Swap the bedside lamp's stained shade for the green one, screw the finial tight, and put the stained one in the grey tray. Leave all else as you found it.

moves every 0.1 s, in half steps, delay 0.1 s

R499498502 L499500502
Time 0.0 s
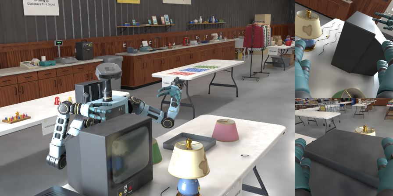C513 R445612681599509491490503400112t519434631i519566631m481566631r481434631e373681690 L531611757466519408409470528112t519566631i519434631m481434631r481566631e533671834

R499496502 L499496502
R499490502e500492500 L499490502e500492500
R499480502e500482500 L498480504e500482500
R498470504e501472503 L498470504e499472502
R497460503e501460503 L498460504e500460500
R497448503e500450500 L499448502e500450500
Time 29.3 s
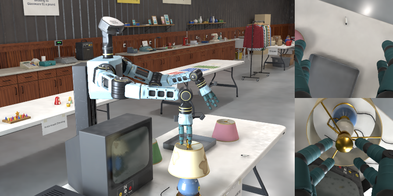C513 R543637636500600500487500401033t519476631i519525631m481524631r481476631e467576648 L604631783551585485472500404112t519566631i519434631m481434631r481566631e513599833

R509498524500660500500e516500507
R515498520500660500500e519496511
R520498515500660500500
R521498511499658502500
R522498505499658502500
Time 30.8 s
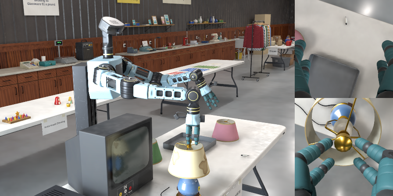C513 R551637634500600501533499594033t519476631i519525631m481524631r481476631e477577654 L604631783551585485472500404112t519566631i519434631m481434631r481566631e513599833

R480498485500652500500t500505500i500494500m500495500r500504500
R482498490498610499500
Rt500505500i500494500m500495500r500504500
R495498502500524500500i500494500m500495500r500504500
Rt500499500i500499499m500496500r500504500
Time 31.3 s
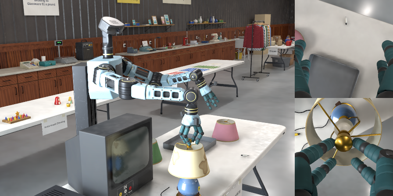C513 R549637631500600500591500541024t519480631i519520632m481519631r481480631e475577653 L604631783551585485472500404112t519566631i519434631m481434631r481566631e513599833

Rt500499500i500499499r500504500
Rt500507498i500490497m500492497r500507498
Rt500514495i500481493m500484493r500515494
Rt500518493i500474489m500478489r500521490
Rr500516492
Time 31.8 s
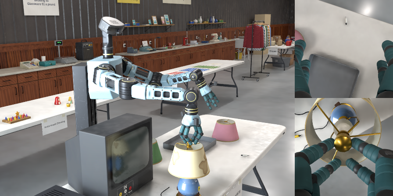C513 R549637631500600501592500540021t519480631i519518631m481507628r481491628e475577653 L604631783551585485472500404112t519566631i519434631m481434631r481566631e513599833

Rt500517493i500474488m500489494
R499496506500474500500t500517494
R506496511500426500500m500490495e515492511
R511496516500382500500
R513496521498356499500
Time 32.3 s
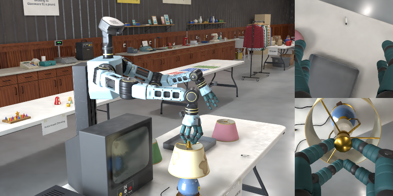C513 R550637631500600501581500559020t519481631i519517631m481505626r481493627e476577653 L604631783551585485472500404112t519566631i519434631m481434631r481566631e513599833

R508496526499344497500
R503496528501342498500
R499496528500340500500
R494496528500340500500
R489496526500340500500
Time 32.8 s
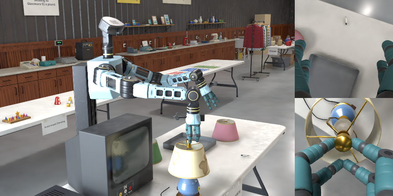C513 R552637636500600500486500599020t519481631i519517631m481505626r481493627e477576654 L604631783551585485472500404112t519566631i519434631m481434631r481566631e513599833

R483496523500340500500
R480496520500342500500
R476496516501342498500
R474496510501340498500
R473496506501340498500
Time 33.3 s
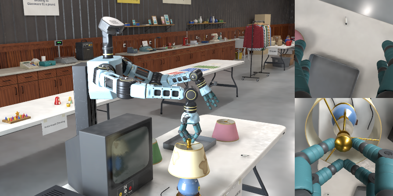C513 R548637640500600500405500532020t519481631i519518631m481505626r481493627e473576651 L604631783551585485472500404112t519566631i519434631m481434631r481566631e513599833

R474496500500340500500
R476496494500340500500
R478496490500340500500
R482496486500340500500e489492495
R486496483501340498500
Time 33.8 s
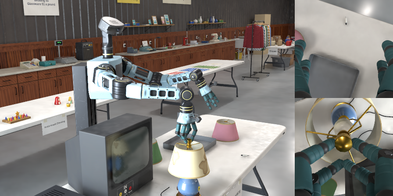C513 R543637638500600500430500428020t519481631i519518631m481505626r481493627e468576649 L604631783551585485472500404112t519566631i519434631m481434631r481566631e513599833

R491496481501340498500
R496498479501340498500
R503496479501340498500
R508496482500340500500
R512496483500340500500
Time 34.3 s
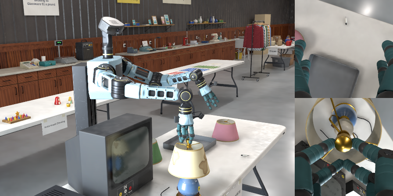C513 R543637633500600501534501406020t519481631i519518631m481505626r481493627e467575648 L604631783551585485472500404112t519566631i519434631m481434631r481566631e513599833

R512496488500368500500t500508498i500486495m500495498r500505498
R507496494500414500500t501500500i500501500m500501500r500501500
Rt500498500i500502500m500502500r500498500
Rt500496500i500504500m500504500r500496500
R498498504r500496500
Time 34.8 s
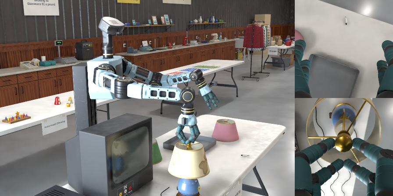C513 R545637631499600501587501450025t519479631i519520632m481507627r481492627e470575650 L604631783551585485472500404112t519566631i519434631m481434631r481566631e513599833

Rt500498500
Rt500501499m500507501r500495501
Rt500501500i500501500m500510503r500492503
Rm500511503r500491503
R497498503m500508503r500492503
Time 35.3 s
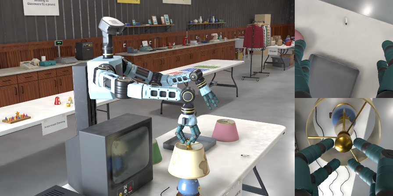C513 R545637631499600500587501451029t519478631i519522631m481515628r481485629e470576650 L604631783551585485472500404112t519566631i519434631m481434631r481566631e513599833

Rm500505502
Rm500503501r500497501
Rm500502501
Rt500499500
R497498503501508498500t500498500i500502500m500503500r500497500
R492498509500550500500
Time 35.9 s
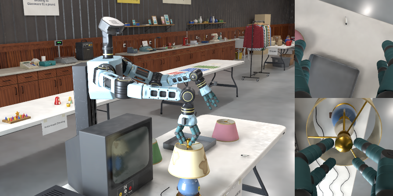C513 R545637631499600500587501451029t519477631i519523631m481522631r481478631e470576650 L604631783551585485472500404112t519566631i519434631m481434631r481566631e513599833

R485498513500598500500m500502500
R483498519500634500500
R485496524498650499500
R491496526500656500500e495494496
R496498529500660500500
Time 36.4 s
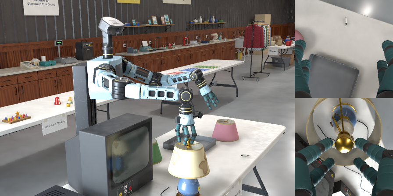C513 R543637634500600500531500405033t519476631i519525631m481524631r481476631e467576648 L604631783551585485472500404112t519566631i519434631m481434631r481566631e513599833

R501498529500660500500
R506498527500660500500
R512498523500660500500
R515498520500660500500
R520498515500660500500
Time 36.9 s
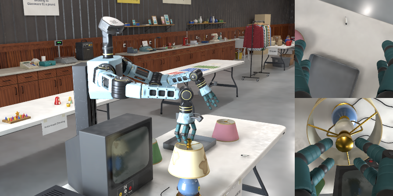C513 R544637638500600500428500431033t519476631i519525631m481524631r481475631e467575648 L604631783551585485472500404112t519566631i519434631m481434631r481566631e513599833

R521498511500660500500
R522498505500660500500
R522498501500660500500
R519498495500658500500
R517498490500658500500e533496519
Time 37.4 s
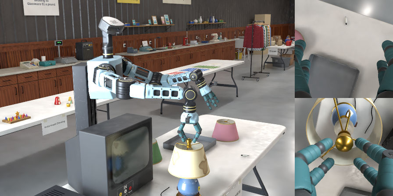C513 R549637639500600500406500535033t519476631i519525631m481524631r481475631e472576651 L604631783551585485472500404112t519566631i519434631m481434631r481566631e513599833

R515498485499658502500
R511496481499660502500
R504496480499660502500
R501498478498660499500
R494498478498660499500
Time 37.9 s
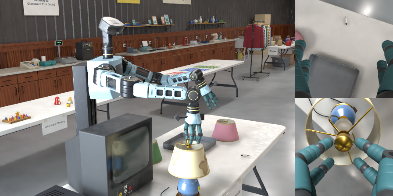C513 R552637636499600501490499599033t519476631i519525631m481524631r481475631e477576654 L604631783551585485472500404112t519566631i519434631m481434631r481566631e513599833

R489498480498660499500
R484498482500658500500
R480498485500650500500t500505500i500494500m500495500r500505500
R482498490500610500500
Rt500505500i500494500m500495500r500505500
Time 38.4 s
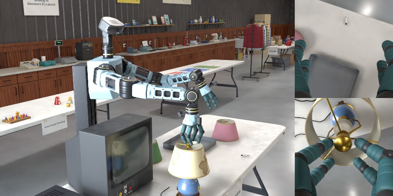C513 R550637631500600500583500555028t519478631i519523631m481522631r481477631e476576654 L604631783551585485472500404112t519566631i519434631m481434631r481566631e513599833

Rt500500499i500494500m500495500r500505500
R497498503500508500500t500501500i500498500m500498500r500502500
Rt500507498i500489496m500492497r500508497
Rt500514495i500481492m500484493r500516493
Rt500518493i500475488m500478490r500522490
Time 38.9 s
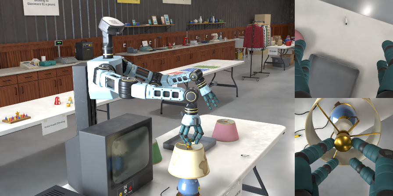C513 R549637631500600500592500539022t519480631i519518631m481515630r481485630e475576653 L604631783551585485472500404112t519566631i519434631m481434631r481566631e513599833

Rm500483492r500516492
Ri500475488r500510495
Rt500517494i500475489
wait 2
R505496509500450500500
R511496516500400500500
R513496521500362500500
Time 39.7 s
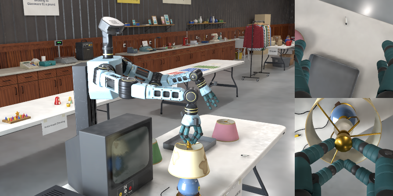C513 R549637631500600500590500544020t519481631i519518631m481505626r481494626e475576653 L604631783551585485472500404112t519566631i519434631m481434631r481566631e513599833

R511496525500348500500
R508496527501342498500
R502496529501340498500
R496496529501340498500
R490496528500340500500
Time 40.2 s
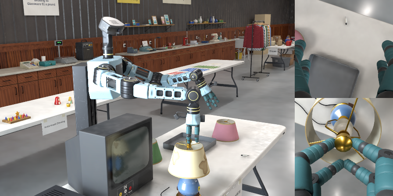C513 R552637634500600501520499598020t519481631i519518631m481505626r481494626e477576654 L604631783551585485472500404112t519566631i519434631m481434631r481566631e513599833

R484496526500342500500
R481496522500342500500
R477496518501342498500
R475496513501340498500e478490486
R473496508501340498500
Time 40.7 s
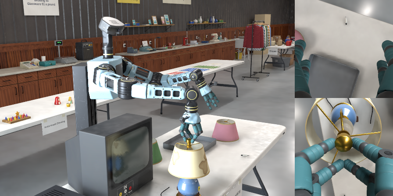C513 R549637639499600500414499552020t519482631i519518631m481505626r481494626e473576652 L604631783551585485472500404112t519566631i519434631m481434631r481566631e513599833

R472496503500340500500
R473496497500340500500
R475496491500340500500
R480496487501340498500
R483496484501340498500
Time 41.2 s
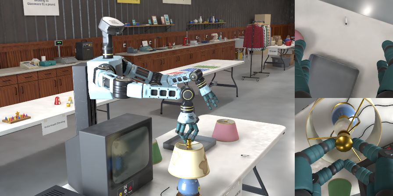C513 R544637639500600500416500446020t519482631i519518631m481505626r481494626e468575649 L604631783551585485472500404112t519566631i519434631m481434631r481566631e513599833

R489496480501340498500
R494496480500340500500
R501496478500340500500
R504496480501340498500
R510496482501340498500
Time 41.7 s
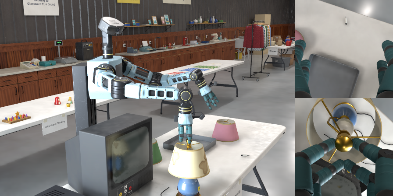C513 R542637634499600501512501401020t519482631i519518631m481505626r481494626e467575648 L604631783551585485472500404112t519566631i519434631m481434631r481566631e513599833

R514496484501350498500t500512496i500480492m500493497r500507497
R510496491498390499500t500504499i500493498m500498499r500503499
R505496498498438499500t500499500i500501500m500501500r500499500
Rt500497500i500503500m500503500r500497500
Rt500496500i500504500m500504500r500496500
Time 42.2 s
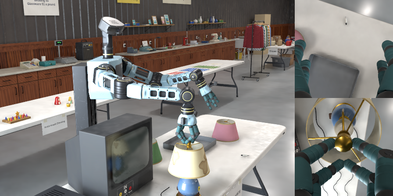C513 R544637631500600500585501448023t519481631i519519632m481507627r481493627e470576650 L604631783551585485472500404112t519566631i519434631m481434631r481566631e513599833

Rm500503500
Rt500500499m500504501r500496501
Rt500501500m500508503r500492503
Rm500510503r500491503
Rt500499500m500509503r500491503
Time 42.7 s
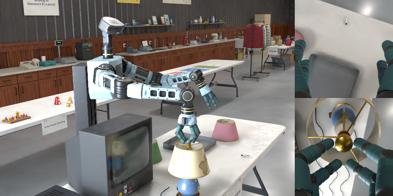C513 R545636631500600500587500451029t519478631i519523632m481512627r481488627e470576650 L604631783551585485472500404112t519566631i519434631m481434631r481566631e513599833

Rt500499500i500500499m500507502r500493502
hold
hold
hold
R492498508500550500500t500498500i500502500m500503500r500497500
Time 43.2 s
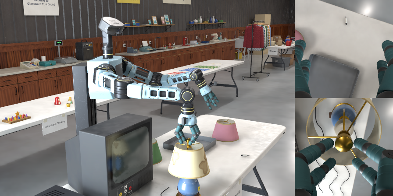C513 R545637631500600500587500451030t519477631i519523631m481522631r481478631e470576650 L604631783551585485472500404112t519566631i519434631m481434631r481566631e513599833

R487498514500598500500e491496496
R484498521500638500500e488492493
R485498524500652500500
R491498526500658500500
R496498529500660500500
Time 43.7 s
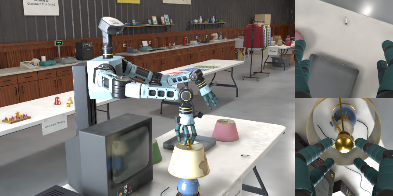C513 R543637634500600500531500405033t519475631i519525631m481524631r481476631e467575648 L604631783551585485472500404112t519566631i519434631m481434631r481566631e513599833

R502498529500660500500
R506498527500660500500
R511498525500660500500
R515498520500660500500
R518498514500658500500
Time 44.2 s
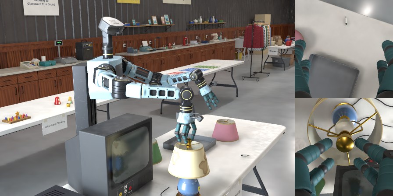C513 R544637639500600500428500431033t519475631i519525631m481525631r481475631e467575648 L604631783551585485472500404112t519566631i519434631m481434631r481566631e513599833

R519498511500658500500
R522498505500658500500
R522498501500660500500
R522498494499660502500
R518498488499660502500e536494522
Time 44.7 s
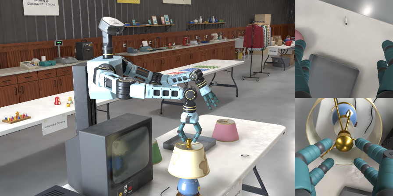C513 R549637639500600501406500534033t519475631i519525631m481525631r481475631e472576651 L604631783551585485472500404112t519566631i519434631m481434631r481566631e513599833

R515498485499660502500e532496523
R510496482498660499500
R504496480498660499500
R501498478498658499500
R494498478500658500500
